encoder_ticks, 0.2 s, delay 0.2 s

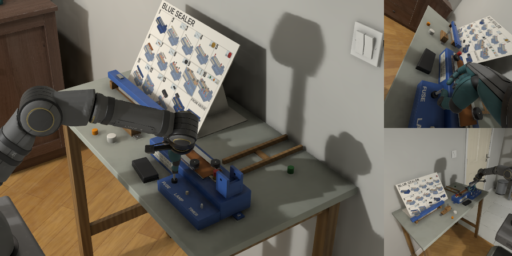R joints 15 34 -9 77 45 72 -97, 540 -64 74, -3 2 -100, 49 87 0, 7, tips 15 25 90, 15 53 92, 5 36 62. Torso joints 418. Base. Camera -109 -1179 1018, 45 71 -54, 85 -53 0
2214,2435,1950,2921,2555,2873,945,7,15,25,90,15,53,92,5,36,62,418,0,0,2048

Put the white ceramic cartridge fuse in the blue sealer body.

2212,2424,1951,2942,2556,2850,930,0,15,30,90,16,45,92,5,36,62,418,0,0,2048
